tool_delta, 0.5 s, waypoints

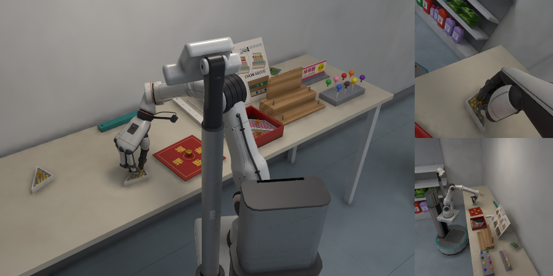R -259 997 1186, 0 100 0, -64 0 -77, 5, tips 22 51 177, 34 79 178, 9 76 178, -14 58 81, -31 59 74. Base. Camera 1045, 1 58 81, 100 -1 0

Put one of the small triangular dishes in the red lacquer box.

R502494441500500512495t500510497i499494498m500496498r499503498l500501499 B500500500
